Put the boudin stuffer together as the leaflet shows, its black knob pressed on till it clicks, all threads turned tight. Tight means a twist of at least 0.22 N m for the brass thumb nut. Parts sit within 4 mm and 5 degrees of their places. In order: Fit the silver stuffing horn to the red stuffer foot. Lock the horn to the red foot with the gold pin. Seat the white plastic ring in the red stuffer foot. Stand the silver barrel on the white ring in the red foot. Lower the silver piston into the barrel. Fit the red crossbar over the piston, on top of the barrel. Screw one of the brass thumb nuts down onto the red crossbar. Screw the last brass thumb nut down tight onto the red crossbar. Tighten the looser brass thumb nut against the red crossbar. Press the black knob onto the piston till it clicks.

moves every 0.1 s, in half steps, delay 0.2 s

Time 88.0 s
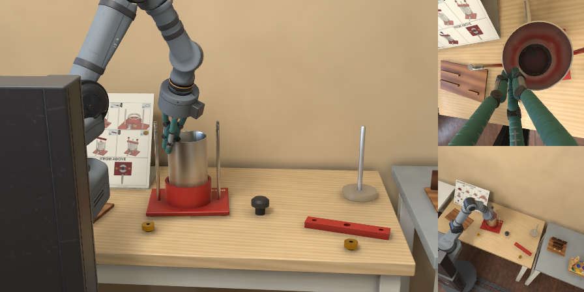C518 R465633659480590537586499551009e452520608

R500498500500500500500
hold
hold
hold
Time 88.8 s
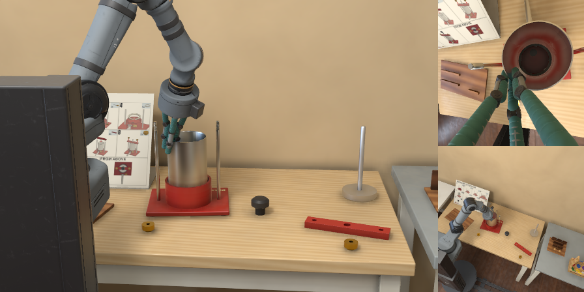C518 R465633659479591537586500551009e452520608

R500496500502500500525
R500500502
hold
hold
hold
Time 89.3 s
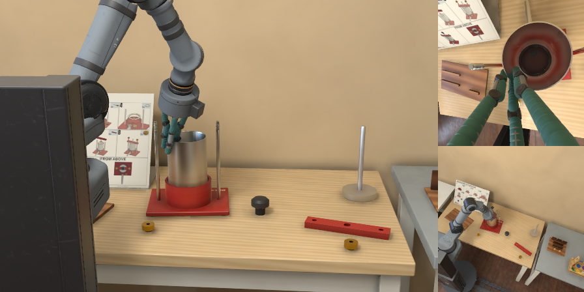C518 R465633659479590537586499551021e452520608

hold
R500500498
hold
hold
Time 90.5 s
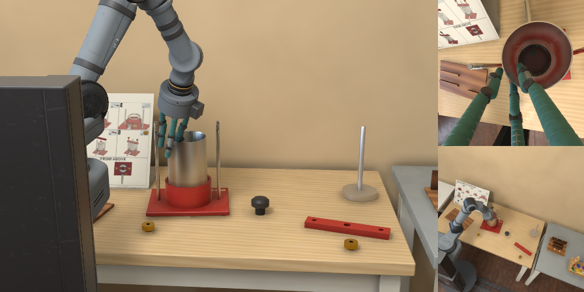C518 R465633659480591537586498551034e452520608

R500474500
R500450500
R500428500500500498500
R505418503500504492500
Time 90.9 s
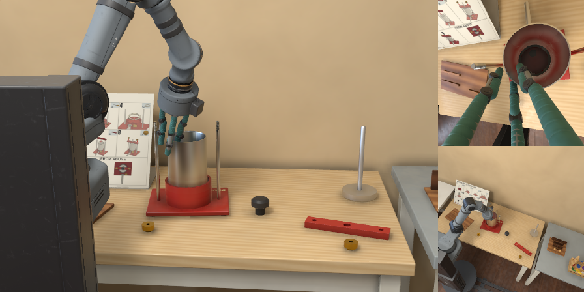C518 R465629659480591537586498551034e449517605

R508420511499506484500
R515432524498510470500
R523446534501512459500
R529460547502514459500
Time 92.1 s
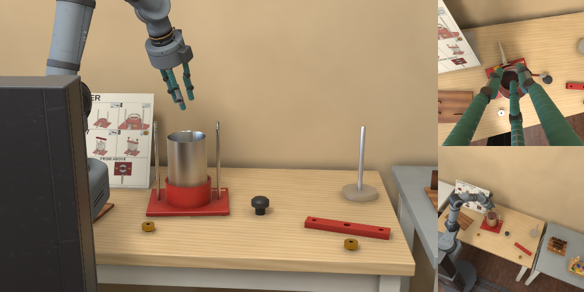C518 R475603674521589540585463538034e426512602

B500496500
B500488500
B500478500
B500469500
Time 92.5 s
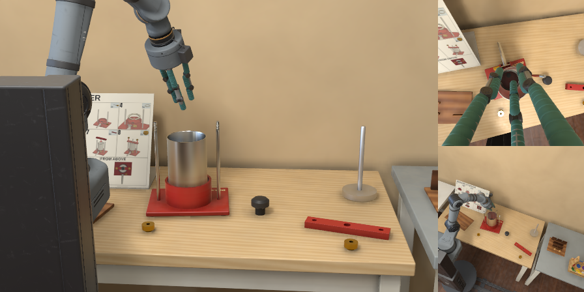C518 R475603674521589540585463538034e428512602

B500461500
B499454500
B499448500
B500443500
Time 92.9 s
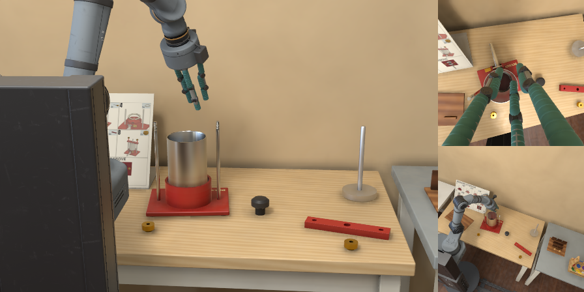C518 R492603672521589540585463538034e444512600

B500438500
B500434500
B500431500
B500429500
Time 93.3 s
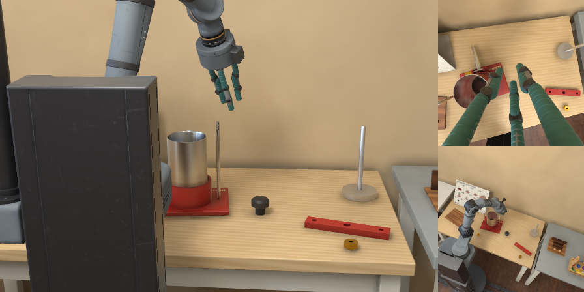C518 R515603669521589540585463538034e470512597

B500429500
B500430500
B500432500
B499435500
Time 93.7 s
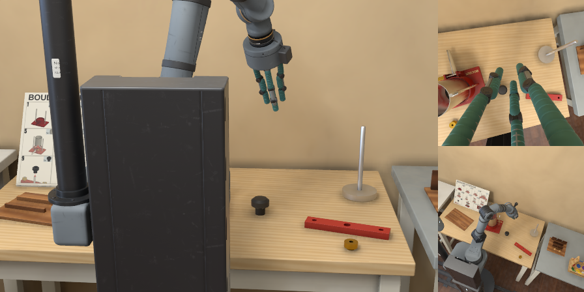C518 R545603666521589540585463538034e501512594

B499439500
B500444500
B500450500
B500457500
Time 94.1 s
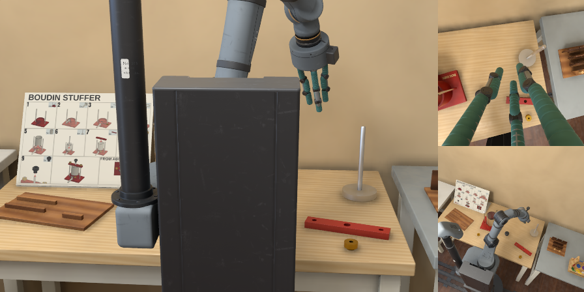C518 R576603662521589540585463538034e527512591

B500464500
B500472500
B500481500
B500491500
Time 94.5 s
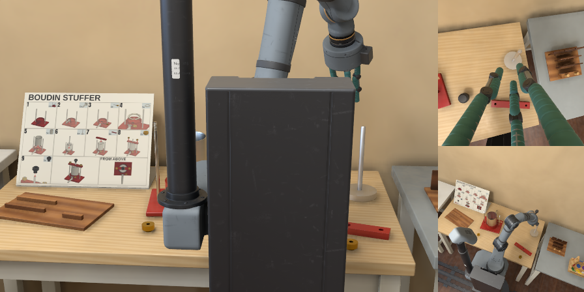C518 R590603661521589540585463538034e543512589

hold
hold
hold
hold
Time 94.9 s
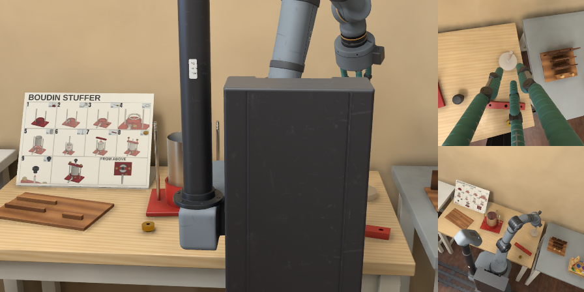C518 R594603661521589540585463538034e546512589

hold
hold
hold
R509500515500500502500
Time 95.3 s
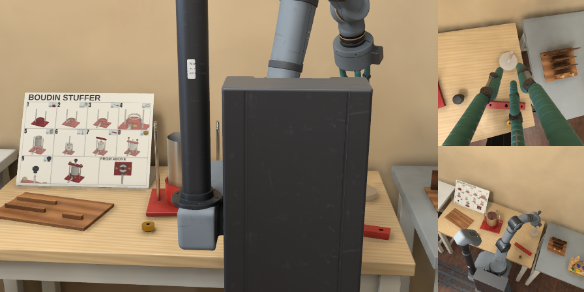C518 R594603661521589540585463538034e546512589

R518502531501502504500
R530510551499504504500
R536518562499506504500
R530526553498506502500
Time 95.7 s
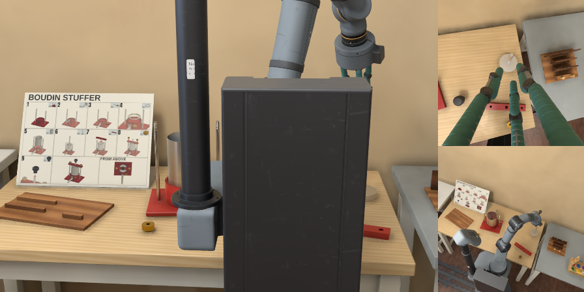C518 R596604665520590540586465537034e550515594

R521526537500506500500
R511514516
hold
hold
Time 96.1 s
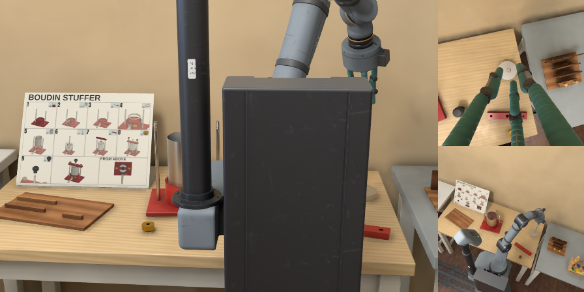C518 R602609675520591537588467534034e556520603

R500500500
hold
R498504502496500503514
R498508502491500506500
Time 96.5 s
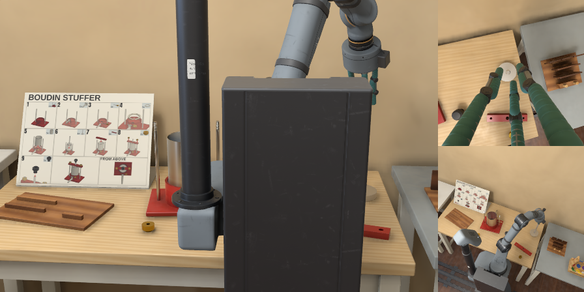C518 R602609675520590538588467533034e556520603

R501518504479498510500
R501530506468498516500
R500540508463500521500
R499548506463500521500
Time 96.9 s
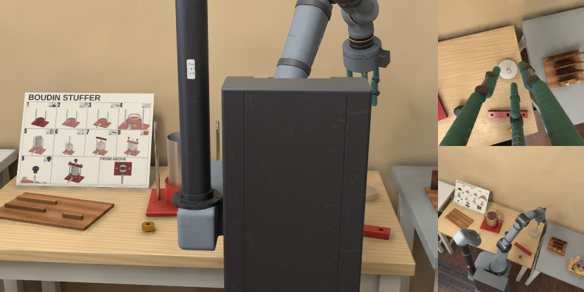C518 R602611676515595528589475537048e562525610

R497554505470500516500
R496558503480500512500
R496558503489500506500
R500558500
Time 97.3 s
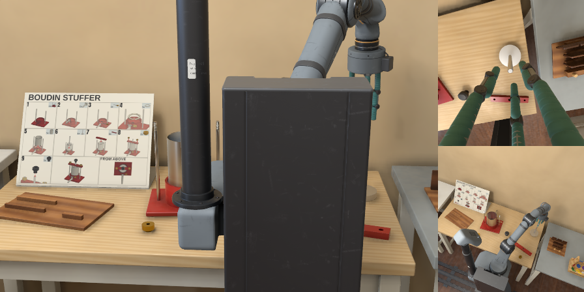C518 R602622677502600503591497541048e573542624

R500554500
R500546500
R500534502
R500522500
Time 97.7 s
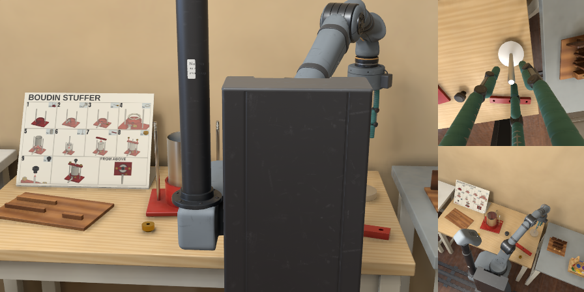C518 R601635677500600500591500541048e574547627

R500510500
hold
hold
R500500500500500500460
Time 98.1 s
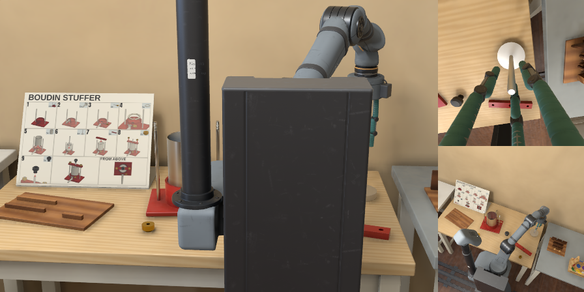C518 R601639677500600500591500541048e574548627

hold
hold
hold
hold
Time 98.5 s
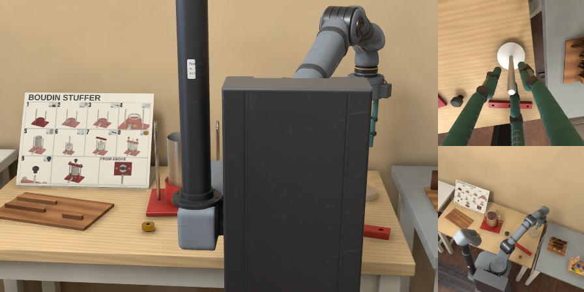C518 R601639677500600500591500541031e574548627

hold
hold
R498500500
hold
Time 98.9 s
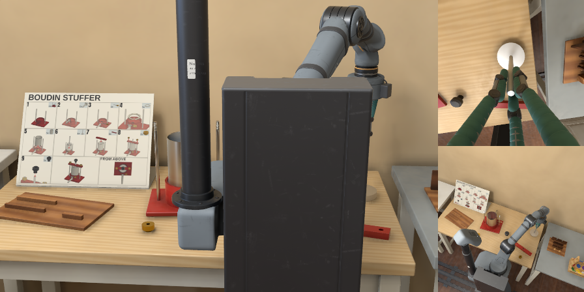C518 R602639677500600500591500541013e574548627

R498500500500500500494
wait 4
R500494500
R500486498
R505468495
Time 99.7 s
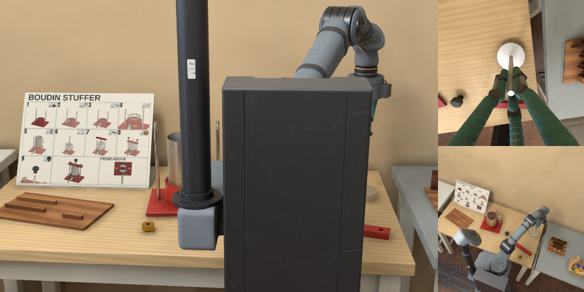C518 R601639677500600500591500541013e574548627

R508448486
R514424475500498500500
R518408466
R519400460500498502500
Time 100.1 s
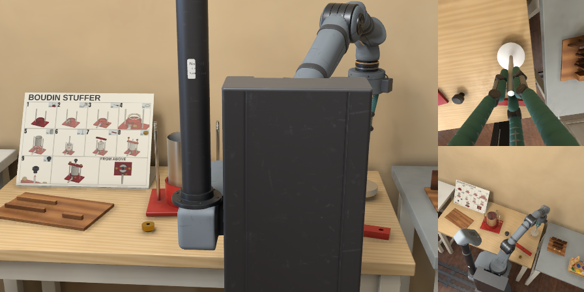C518 R602631675500600500591500541013e574543624

R518396456500496502500
R516394456
R512394457500498500500
R504394457498496500500
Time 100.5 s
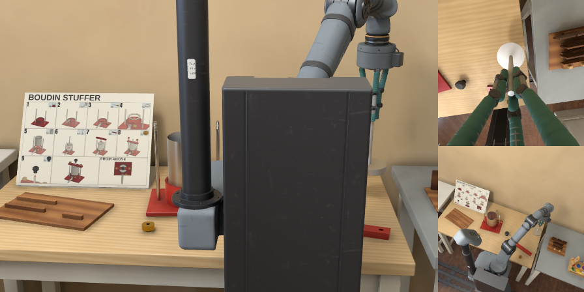C518 R606610667500600500590500543013e575533616

R498392458
R487394462500498500500
R475400464500496500500
R456412472
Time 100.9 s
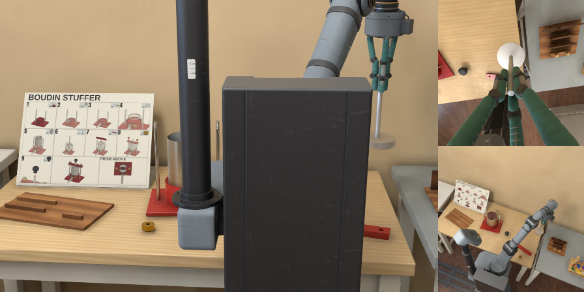C518 R607585657500600500589500545013e576527609

R439426481498498502500
R437450491498498502500
R449472497
R471490497
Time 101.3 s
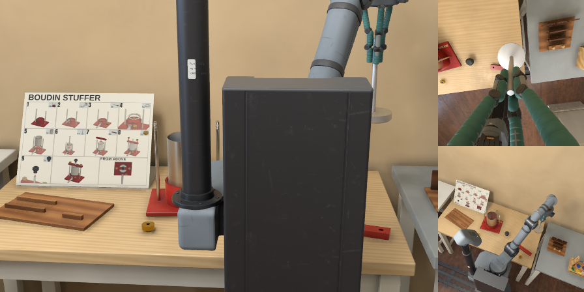C518 R598570653500600500588500547013e573525607

R489496498
hold
hold
hold
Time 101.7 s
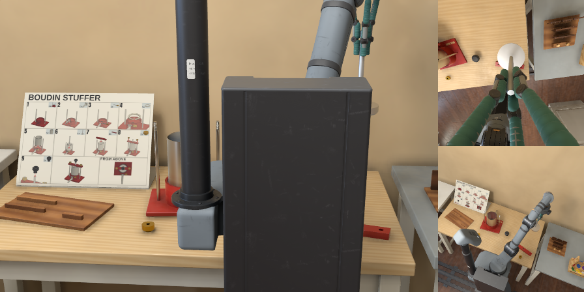C518 R592567653500600500588500547013e571524607

hold
hold
R497500496
hold
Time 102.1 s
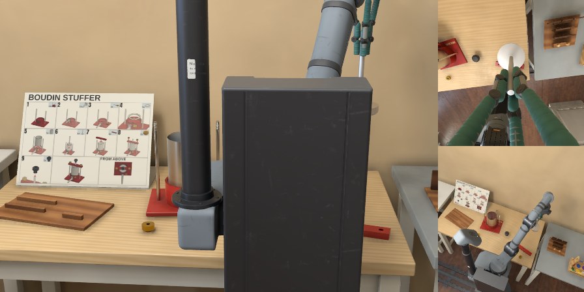C518 R592568653500600500588500547013e571524607

R498498498
hold
hold
B500503500
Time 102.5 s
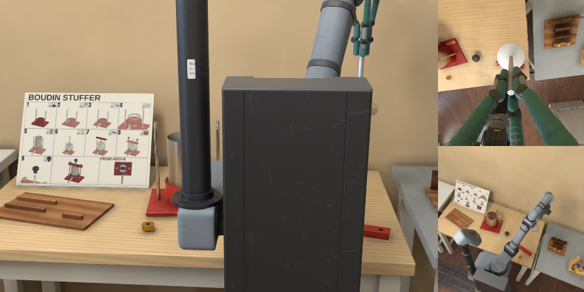C518 R592568653500600500588500547013e570523607

B500510500
B500520500
B500531500
B500541500
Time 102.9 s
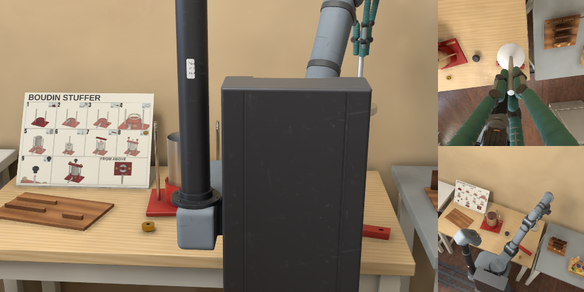C518 R591568653499600500588501547013e567524607

B500550500
B500556500
B500562500
B501565500
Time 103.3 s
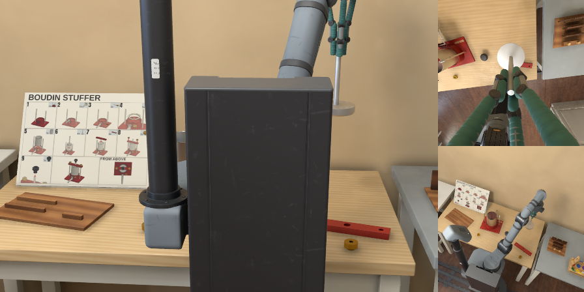C518 R571568655499600500588501547013e546524610

B501567499
B500568499
B500567500
B500563500
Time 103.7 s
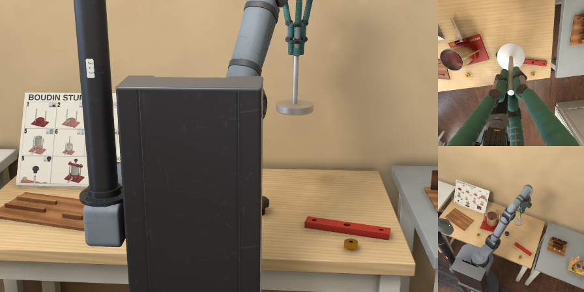C518 R543568659500600500588500547013e518524613

B500558500
B500551500
B500544500
B500535500
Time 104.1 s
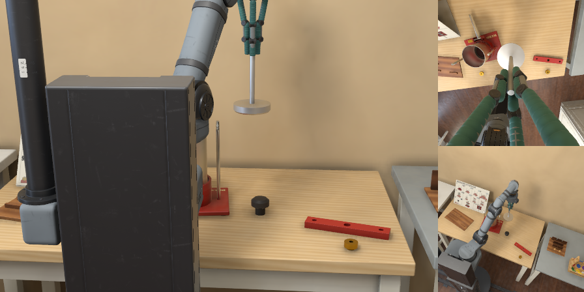C518 R514568662500600500588500547013e492523616

B500525500
B500514500
hold
hold
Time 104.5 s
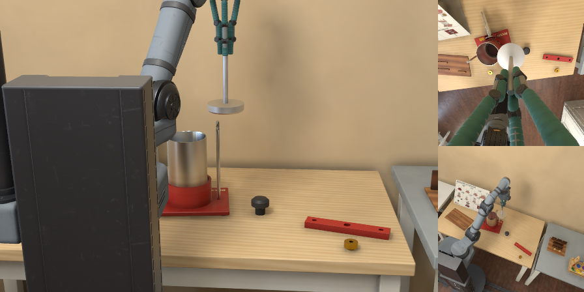C518 R502568663500600500588500547013e481523617

hold
hold
hold
hold
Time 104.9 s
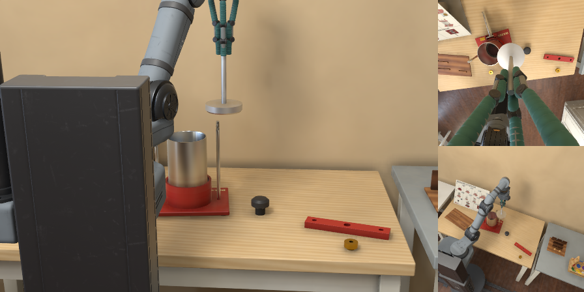C518 R503568662500600500588501547013e481524617

hold
hold
R486496501
R468496504
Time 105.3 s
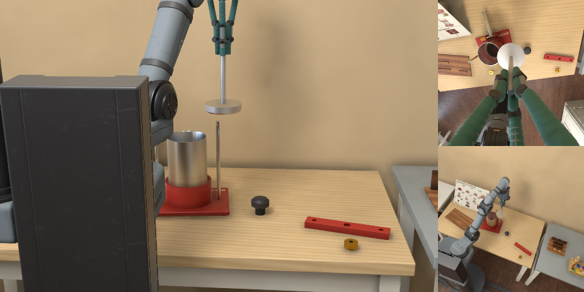C518 R503568663500600500588500547013e481523617

R442500507500498500500
R424508508
R418520509500496500500
R422532508
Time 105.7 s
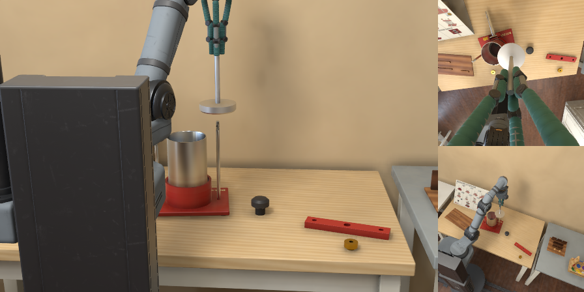C518 R495568664499600500588501548013e473520615

R438548506500498500500
R456556502500498500500
R474548501
R490532500502498500500
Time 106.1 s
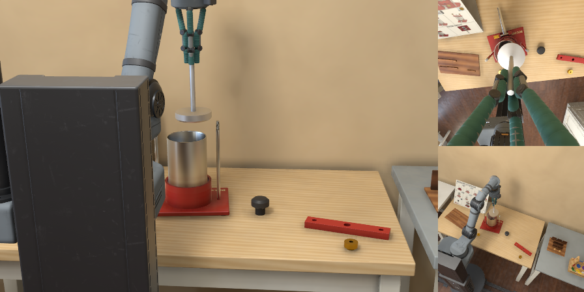C518 R479577666500600499587500550013e462516610

R498514498
hold
hold
hold
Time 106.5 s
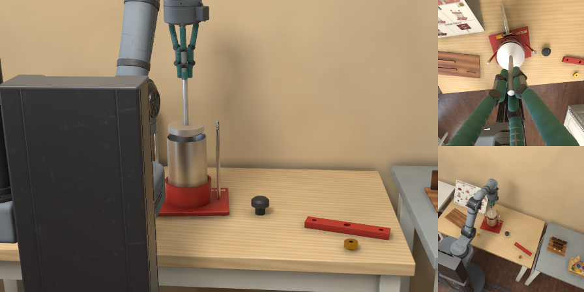C518 R477584666500600500586500550013e460515609

hold
hold
R502496500
R504496499
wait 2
